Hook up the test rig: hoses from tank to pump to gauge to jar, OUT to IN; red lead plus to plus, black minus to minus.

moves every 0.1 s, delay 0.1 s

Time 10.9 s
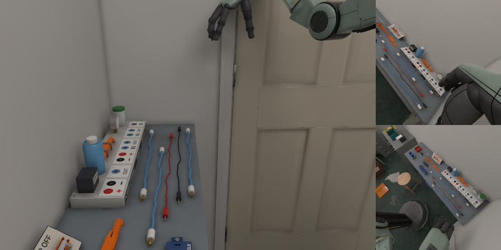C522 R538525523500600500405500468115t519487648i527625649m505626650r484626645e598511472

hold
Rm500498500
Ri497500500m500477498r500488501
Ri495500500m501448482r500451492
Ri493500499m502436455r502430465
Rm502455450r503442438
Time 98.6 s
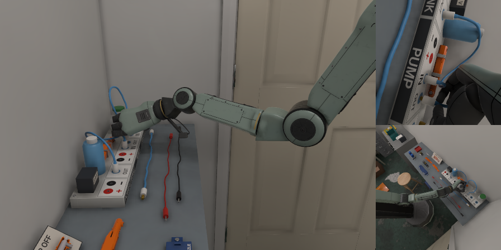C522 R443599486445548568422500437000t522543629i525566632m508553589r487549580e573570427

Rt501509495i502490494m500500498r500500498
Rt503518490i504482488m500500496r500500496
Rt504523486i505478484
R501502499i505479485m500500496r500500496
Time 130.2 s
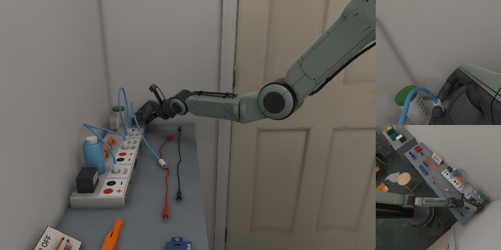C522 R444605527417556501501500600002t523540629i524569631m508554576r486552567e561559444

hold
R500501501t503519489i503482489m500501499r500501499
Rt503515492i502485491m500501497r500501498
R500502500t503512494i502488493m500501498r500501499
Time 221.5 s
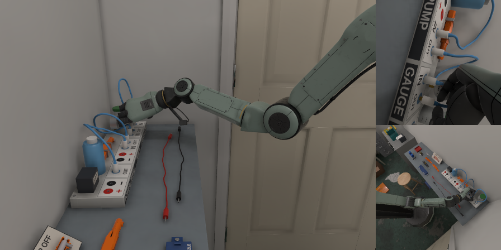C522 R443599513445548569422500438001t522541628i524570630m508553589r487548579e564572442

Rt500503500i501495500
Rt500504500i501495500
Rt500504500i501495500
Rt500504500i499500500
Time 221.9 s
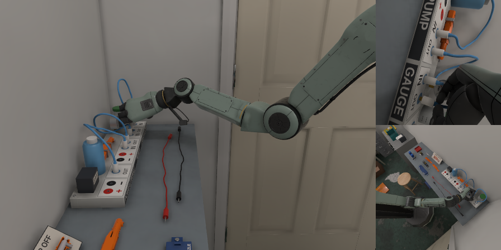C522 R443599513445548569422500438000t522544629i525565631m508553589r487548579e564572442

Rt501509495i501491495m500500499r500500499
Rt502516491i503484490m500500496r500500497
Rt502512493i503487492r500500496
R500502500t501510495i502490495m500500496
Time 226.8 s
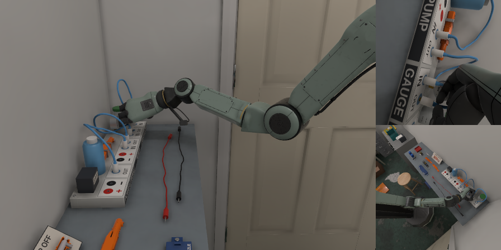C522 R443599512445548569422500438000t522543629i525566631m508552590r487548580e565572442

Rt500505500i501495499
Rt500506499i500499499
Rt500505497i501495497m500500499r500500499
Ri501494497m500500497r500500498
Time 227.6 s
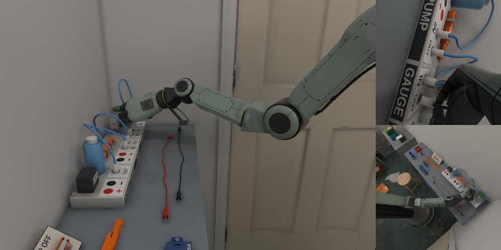C522 R443599512445548569422500438000t522544629i525564631m508552586r487549576e564572442

R500514501
R500516500
R500519500
R500523500m500500501r500499501
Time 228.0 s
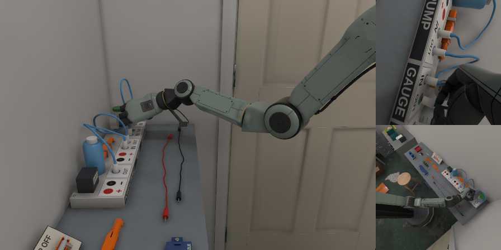C522 R443600513445547569422500438000t521544629i525564631m508552585r487549575e564571442

R501525500
R501526499
hold
R501526499
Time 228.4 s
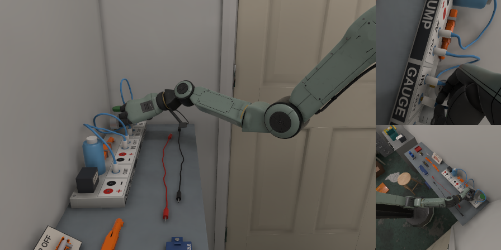C522 R443600513445546569422499438000t520544628i525564631m508552585r487548576e564571442

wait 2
R501525500
R502524500
R502525500
R501527500
R501529499
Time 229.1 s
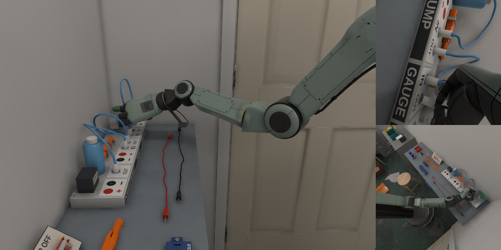C522 R443600513445546569422499438000t520544628i525564630m508552585r487548576e564571442

R502530499
hold
hold
R502514499t502506498i501493498
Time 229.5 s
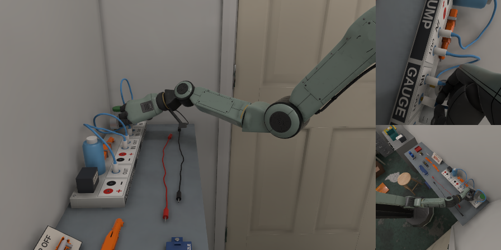C522 R443600513445546569421499438000t520544628i525564630m508552585r487548576e564571442

R502501500m500500499
R500499501t502503499i500497498m500500501
R500499501t502498499i499506499m500500503r500500502
Rt502494500i499511500r500500504
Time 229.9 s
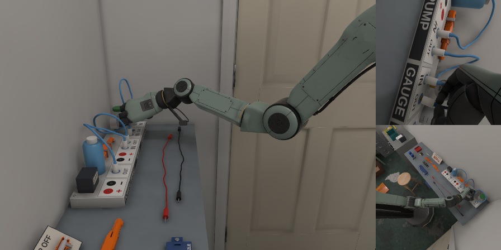C522 R443599513446548568422500438000t521544628i525565631m508552586r487548576e565572442

Rt502493500i499511500m500500503
hold
Ri500502500
hold
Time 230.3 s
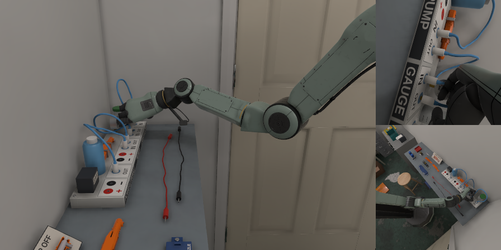C522 R443599513445548569422500438008t523537628i524576631m508552589r487548580e564572442

Rt500500501i500499500
R501500498
R501499498t500502500i500498500
Rt499504500i500495500
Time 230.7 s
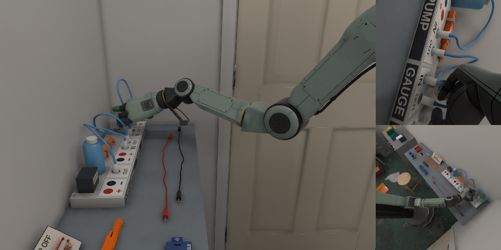C522 R443599512445548569422500438007t523537629i524575631m508552589r487548580e565572442

hold
Rt500503500i501495500
Rt500503500i500495500
Ri500495500
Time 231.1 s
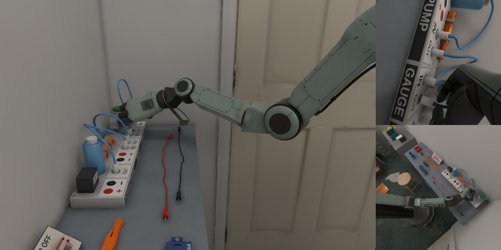C522 R443599512445548569422500438000t522542629i524569631m508552589r487548580e565572442

Rt500503500i500495500
Rt500504500i501495500
Rt500505500i501495499
Rt500505499i500499499
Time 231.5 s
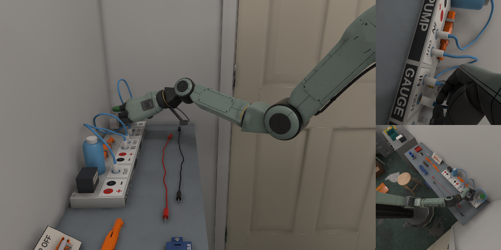C522 R443599512445548569422500438000t522544630i525565632m508552589r487548580e565572442

Rt500502499i500498499
Rt501505497i501494497m500500499r500500499
Rm500500497r500500497
R499503501r500500496
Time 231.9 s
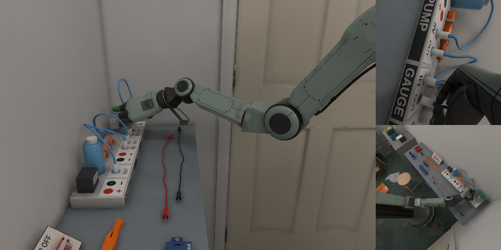C522 R443599512445548569422500438000t522545630i525564631m508552588r487549579e565572442

R498505501m500500497
R499508501m500500497r500501498
R500511501
R500514500m500500499
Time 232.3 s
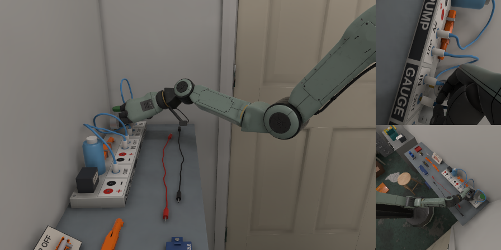C522 R443599513445547569422500438000t521545629i525564631m508552584r487549575e564572442

R500516500
R500519500m500500501
R500523500r500499501
R500525500
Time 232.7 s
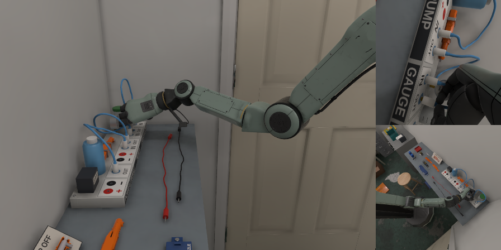C522 R443600513445546569422499438000t521545629i525564631m508552585r487549575e564571442

R501526499
R501526499
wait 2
R501527500t502506498i501493498m500500499r500501499
hold
R500527500
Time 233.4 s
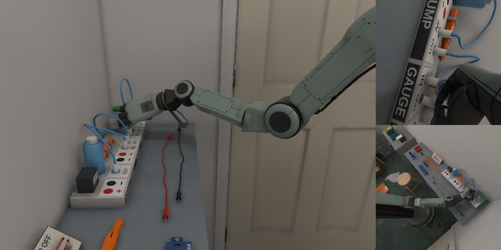C522 R442600513445546569422499438000t520545628i525565630m508552584r487550575e564571442

Rt502504499i501495499
R500527501
hold
hold
R499527500m500500501r500499501
hold
R500527500
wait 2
R501527500
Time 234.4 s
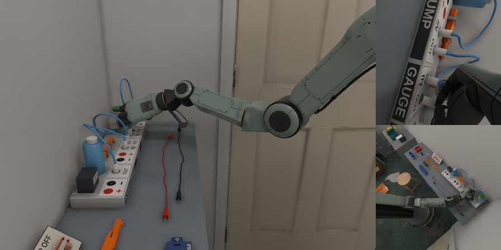C522 R442600513445546569422499438000t520545628i525565630m508552585r487549576e564571443

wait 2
R500523500
R500520500
R500519500t503505498i501494498
hold
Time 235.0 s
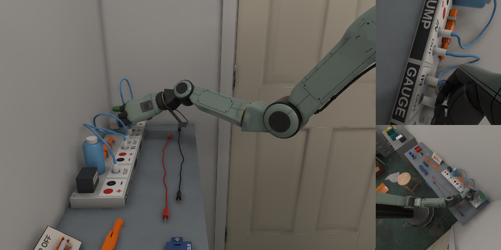C522 R442600513445547569422499438000t520545628i525565630m508552585r487549576e564571442

hold
R501516500
R501513500
R500512500
hold
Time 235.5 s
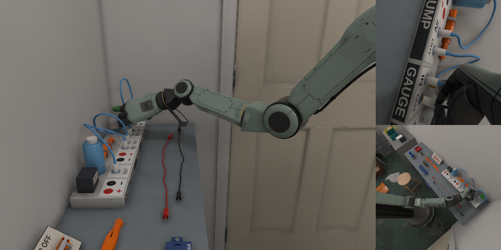C522 R442600513445547569422500438000t520545628i525565630m508552585r487549576e564571442

hold
R500509500
R500507500
R500506500
hold
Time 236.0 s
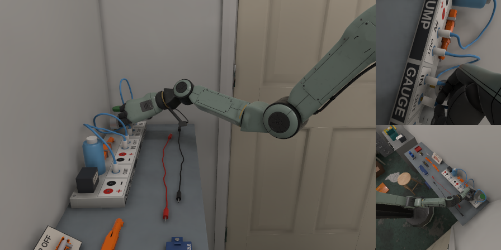C522 R443600513445548569422500438000t520545628i525564630m508552585r487549576e564571442

hold
R500503500
R500501500
R500501501
hold
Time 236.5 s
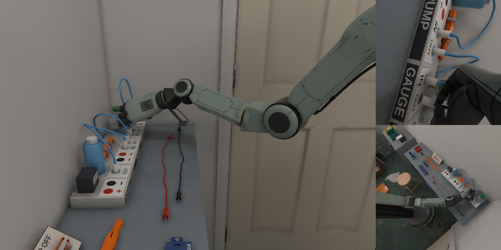C522 R443600513445548569422500438000t520544628i525564630m508552585r487549576e564572442

hold
R500505500t502505498i501495498
R501508500
R501511499
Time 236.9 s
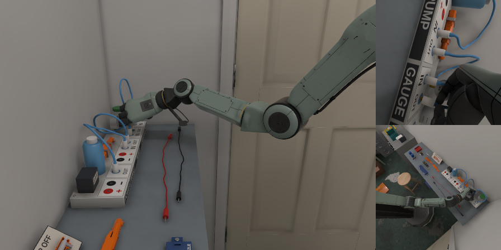C522 R443600513445548569422500438000t520544628i525564630m508552585r487549576e564572442

R501514499
R502517499
R502520499
R502522499
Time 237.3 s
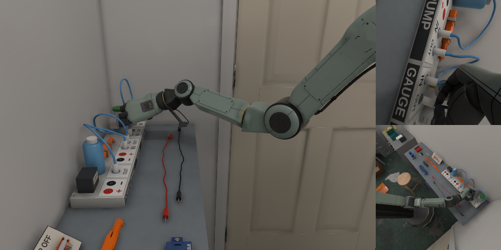C522 R443600513445547569422499438000t520545628i525564630m508552585r487549576e564572442

R503523499
R503523498
R503522498
hold
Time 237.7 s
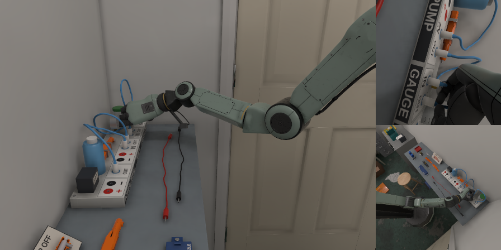C522 R443601512445547569422499438000t520545628i525565630m508552585r487549576e565572442

hold
R502509499
R502500499
R500497500
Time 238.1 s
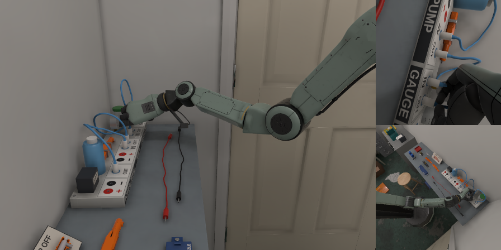C522 R444601512446548569422500438000t520545628i525565631m508552585r487549576e565573441

R500496500
Rt502502499i500499499m500500501r500500501
R501498501t502497500i499506500m500500503r500500503
Rt502493500i499511500r500500503
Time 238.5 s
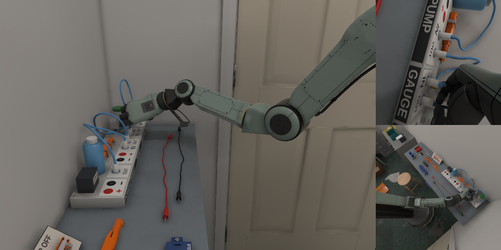C522 R444600512446548569422500438000t522544629i525566631m508552586r487548577e565572441

Rt501493500i499511500m499500503r500500503
Rt500495500i499506500
hold
hold
